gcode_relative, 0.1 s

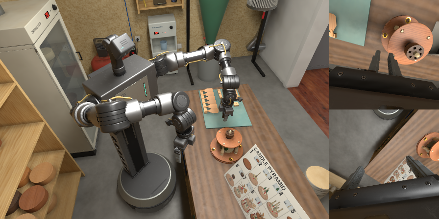R 520 -44 421, 0 0 -100, -26 97 0, 110. L 474 405 225, 0 0 -100, 75 -66 0, 21. Base. Camera 867 -447 1219, -53 47 -71, 72 69 -8

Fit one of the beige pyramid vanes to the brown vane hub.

T2 G91 G1 X-17.7 Y11.7 Z-9.1 A0.1 B-0.1 C-0.3 S20.7
